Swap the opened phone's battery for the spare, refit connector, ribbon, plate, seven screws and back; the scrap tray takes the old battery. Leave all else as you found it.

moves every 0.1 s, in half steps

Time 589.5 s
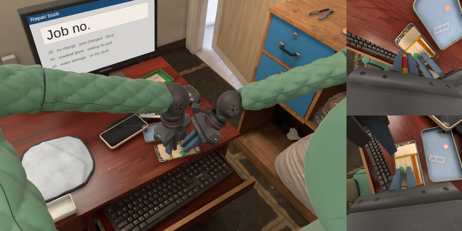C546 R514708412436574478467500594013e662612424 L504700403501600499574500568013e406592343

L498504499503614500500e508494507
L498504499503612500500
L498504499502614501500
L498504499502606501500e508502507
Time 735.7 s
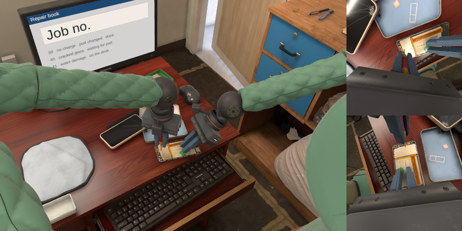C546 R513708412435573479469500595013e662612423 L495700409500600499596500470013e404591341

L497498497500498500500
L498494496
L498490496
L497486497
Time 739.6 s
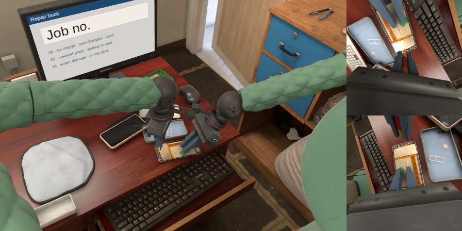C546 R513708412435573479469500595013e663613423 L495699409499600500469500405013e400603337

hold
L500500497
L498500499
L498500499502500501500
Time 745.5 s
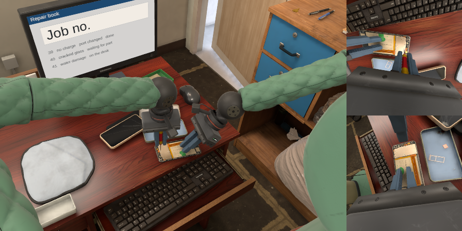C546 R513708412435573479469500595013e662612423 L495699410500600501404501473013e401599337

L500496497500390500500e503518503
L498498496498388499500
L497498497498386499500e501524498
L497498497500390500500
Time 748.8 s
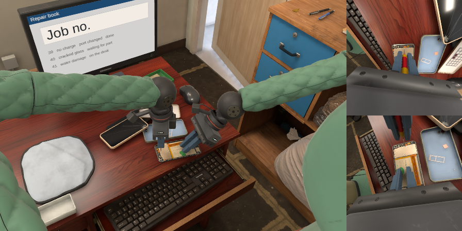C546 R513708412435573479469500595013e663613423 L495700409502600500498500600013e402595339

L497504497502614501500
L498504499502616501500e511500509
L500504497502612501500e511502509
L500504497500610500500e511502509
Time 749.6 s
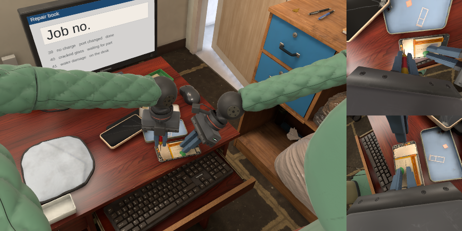C546 R513708412435573479469500595013e662613423 L495700409500600499600500495013e404592340

L500504497502532501500
hold
L500504497500500500500
hold
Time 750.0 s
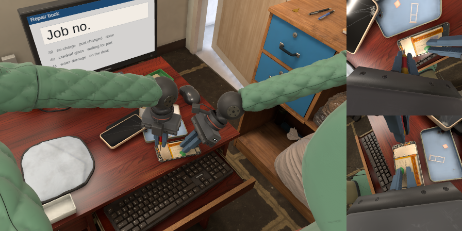C546 R513708412435573479469500595013e663613423 L495700409499600499596500471013e404591341

hold
L500498497
L500494497500492500500
L500494497500454500500
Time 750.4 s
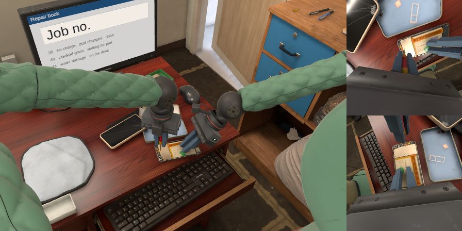C546 R513708412435573479469500595013e663613423 L495700409500600499597500476013e404591341

L500494497500412500500
L500496497500392500500e502512501
Re488506505 L500496497501386498500
L501496498500390500500
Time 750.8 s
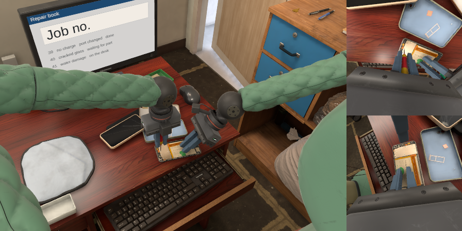C546 R513708412436573479469500595013e663613423 L495699409501600499585500552013e403592340

L498494499500390500500
L500502497500390500500
L498496499500388500500e500516500
L501496498500388500500
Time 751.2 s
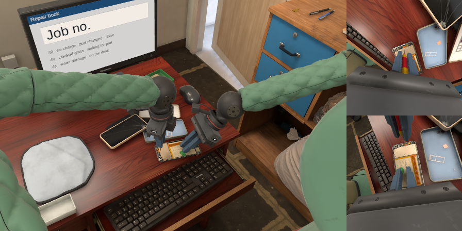C546 R513708412435573479469500595013e663613423 L495699409501600500521500598013e402594339

L501496498500386500500e500510503
L498498499500388500500
L498498499501388498500e500514503
L500502497501386498500e500518503
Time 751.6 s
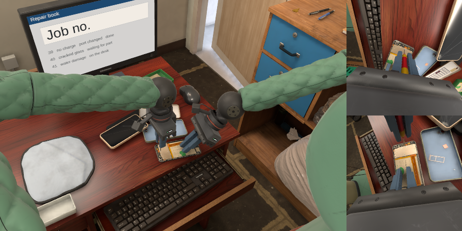C546 R513708412435573479469500595013e662612423 L495699410501600501443500582013e402595339

L498496499500388500500
L498496499498386499500e502514504
L498498499498388499500
L498496499500388500500e503516503
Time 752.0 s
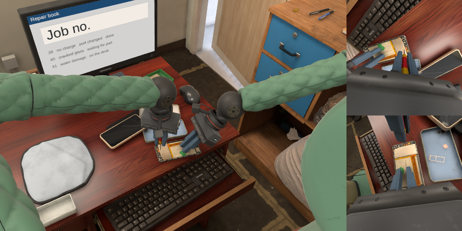C546 R513708412435573479469500595013e663613423 L495699410501600501403500524013e401597338

L498498496500386500500
L500498497500390500500e503518503
L498498499500388500500e505518504
L498496499500386500500e503516503
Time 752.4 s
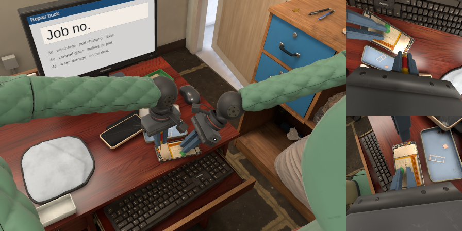C546 R513708412436573479469500595013e663613423 L495699410499600501416500445013e401599338

L498498496500386497500
L500498497501392498500e498518499
Re486504507 L500500497500428500500
L501500498
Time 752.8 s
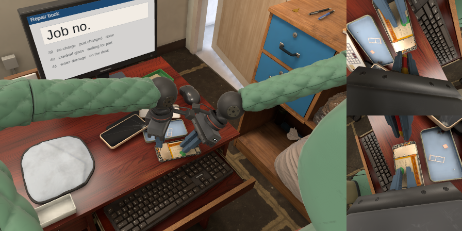C546 R513708412436573479469500595013e663613423 L495699410499600501474500403013e401601337

hold
L498504496500500500500
L500500497500500503500
hold
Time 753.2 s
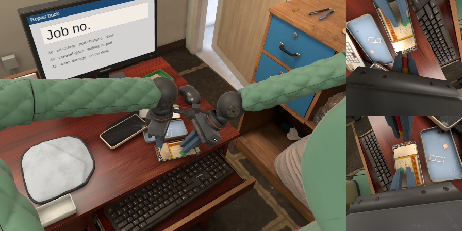C546 R513708412436573479469500595013e662612423 L495700410498600501474500403013e401601338

hold
hold
hold
L497498497501500498500
L497496497500500497500
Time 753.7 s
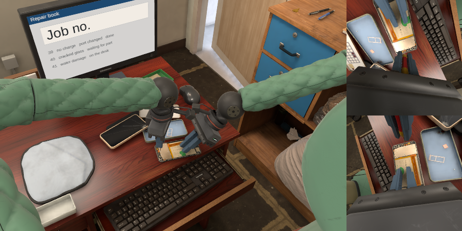C546 R513708412435573479469500595013e662613423 L495700410499600501475500403013e401601338

hold
L501496498500500500500
L501498498
L500500497
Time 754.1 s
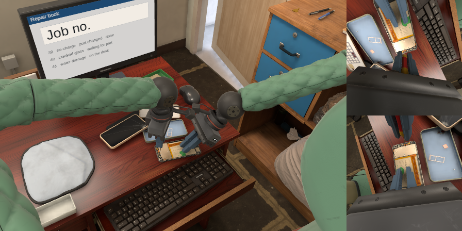C546 R513708412435573479469500595013e663612423 L495700410499600500475500403013e401601338

L500500497
L500500497
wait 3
L500498497
L500496497
hold
hold
L500498497
L500500497
hold
L498500499
hold
L498500499500500503500
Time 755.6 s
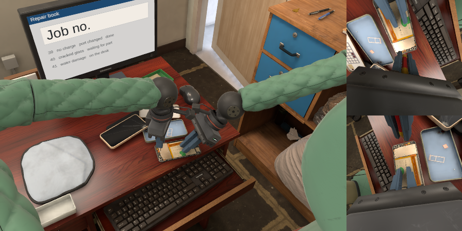C546 R513708412435573479469500595013e662613423 L495700410499600500475500403013e401601338

hold
hold
hold
L498502499501546498500
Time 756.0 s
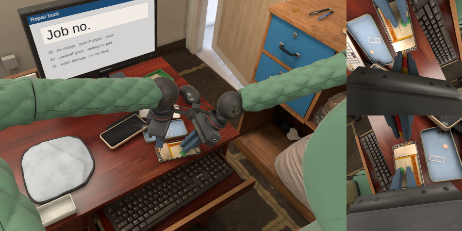C546 R513708412435573479469500595013e662613423 L495700410498600500474500403013e401601338

L498504499501590498500
L498504499500610500500e508500507
Re488508505 L498504499502614501500e511490509
L498506499502614501500
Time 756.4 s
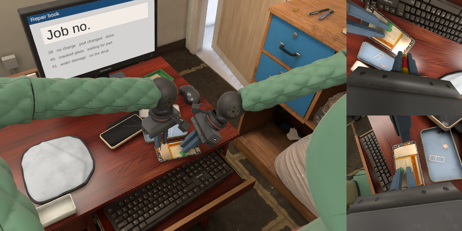C546 R513708412435573479469500595013e662612423 L495700410500600501417500444013e401599338

L500504497500614500500e506496508
L498504499500614500500
L500504497502614501500e508496509
L500504497502612501500
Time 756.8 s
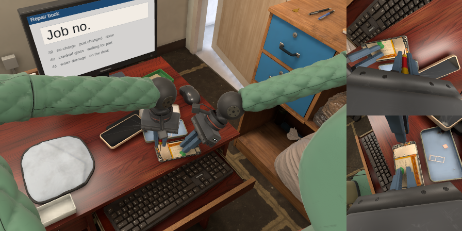C546 R513708412435573479469500595013e663613423 L495700410501600501403501523013e401597338

L500504497502614501500e509500511
L500504497500614500500
L500504497500612500500e509502508
L500504497502614501500
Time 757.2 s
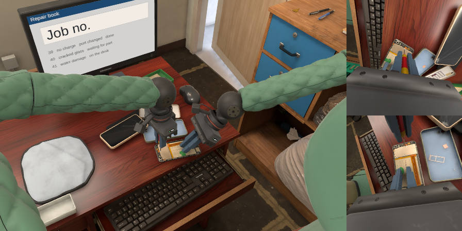C546 R513708412435573479469500595013e662612423 L495700410502600501442501581013e402595339

L500504497502614501500e512502510
L500504497502612501500
L500504497502612501500e509502511
L500504497500614500500
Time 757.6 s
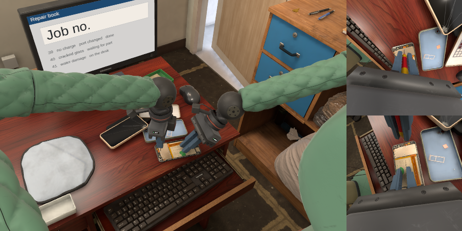C546 R513708412435573479469500595013e663613423 L495700409501600500520500598013e403593339

Re486500507 L500504497500612500500e512502510
L500504497502612501500
L500504497500614500500e511502509
L500504497500614500500
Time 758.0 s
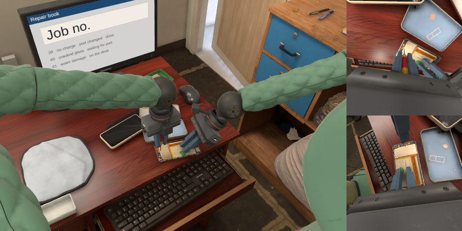C546 R513708412435573479469500595013e662613423 L495700409500600499591500542013e404592340

L500504497500612500500e509504508
L498504496501608498500
L498504496501572498500
hold
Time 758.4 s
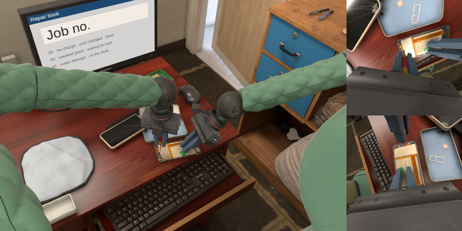C546 R513708412435573479469500595013e663613423 L495700409500600499597500476013e404591340

hold
L500504497
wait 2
L500498497500500500500
L500494497500492500500
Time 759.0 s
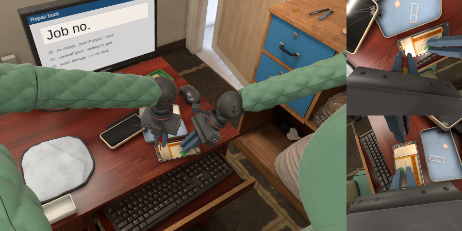C546 R513708412435573479469500595013e663613423 L495700409500600499596500471013e404591340

L500494497500454500500
L500494497500414500500e503506503
L500496497500392500500
L501496498500386500500e503510503
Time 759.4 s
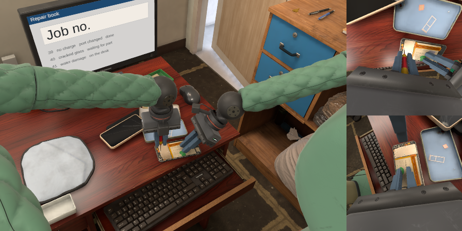C546 R513708412435573479469500595013e663614423 L495699409501600499595500532013e404591340

Re486502507 L500496497500386500500
L498496499500388500500
L500496500500386500500
L500502497500388500500e502518501
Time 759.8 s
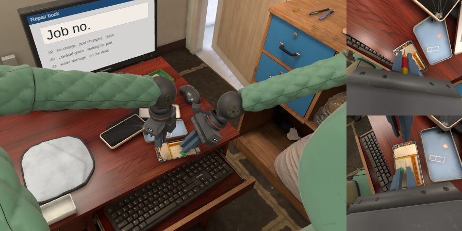C546 R513708412435573479469500595013e663613423 L495699409501600499550500587013e403592340

Re488506505 L500498497500388500500
L501496498500386500500
L500494500500388500500
L500504497500386500500
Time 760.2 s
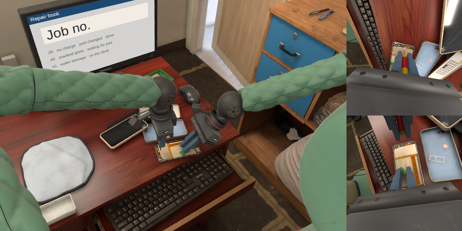C546 R513708412435573479469500595013e663613423 L495699410501600500460500592013e403592339

L498498499501386498500e502518501
L498498499501388498500
L498496499498388499500e500512503
L498496499498386499500
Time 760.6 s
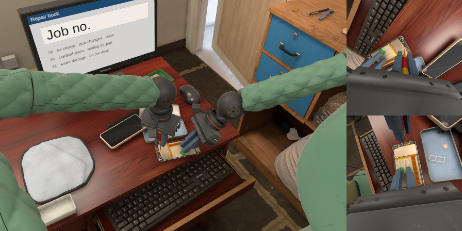C546 R513708412435573479469500595013e663613423 L495699410501600501406501534013e402594339

L500498497500388500500e505512504
L498502496500388500500
L498496499500386500500e502514504
L498494499500388500500
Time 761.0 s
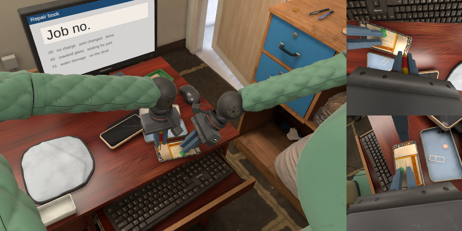C546 R513708412436573479469500595013e663613423 L495699410500600501411500454013e402596338

L500498497500386500500e502516504
L500502494500388500500e502522504
L498496499500392500500e502512504
L500496497500430500500
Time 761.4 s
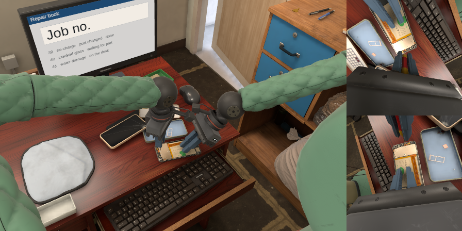C546 R513708412435573479469500595013e663613423 L495699410499600500469500405013e402598338

L500498497500474500500
L500502497
hold
L500500497502500501500
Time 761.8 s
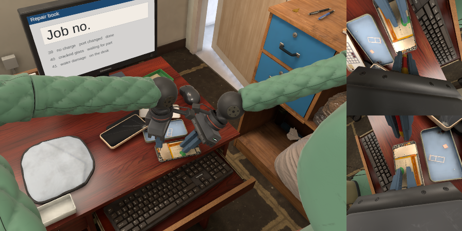C546 R513708412435573479469500595013e663613423 L495700410499600500474500403013e402598338

L500500497
hold
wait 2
L498498499
L498496499498500499500
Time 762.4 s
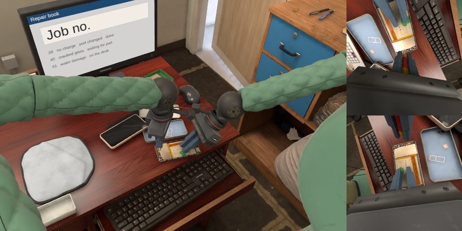C546 R513708412435573479469500595013e663613423 L495700410499600501474500403013e402598339

hold
hold
L501498496
L501500496502500501500
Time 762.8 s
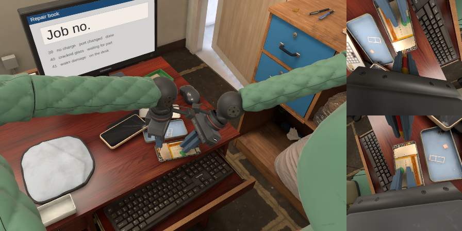C546 R513708412435573479469500595013e663613423 L495700410499600500474500403013e402598338

hold
L500500500
hold
hold
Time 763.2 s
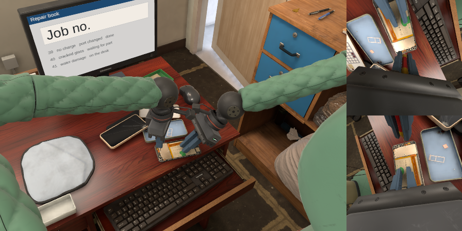C546 R513708412435573479469500595013e663613423 L495700410498600500474500403013e402598339

hold
L498498499
L498496499501500498500
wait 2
L500498497
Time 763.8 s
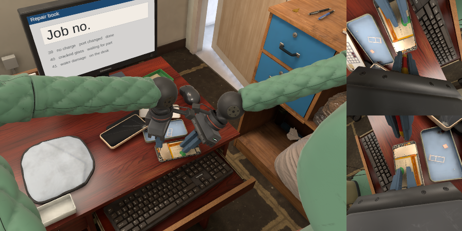C546 R513708412435573479469500595013e663613423 L495700410499600501474500403013e401598338

hold
L501500498
L501500498500500503500
hold
L500500497500500500500
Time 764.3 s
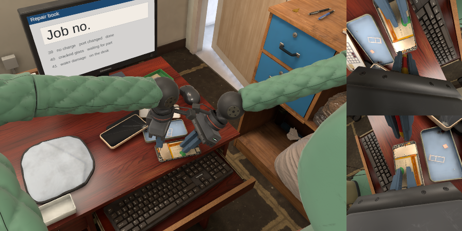C546 R513708412435573479469500595013e663613423 L495700410498600500474500403013e402598339

hold
hold
L500498497
L498496499500500497500
hold
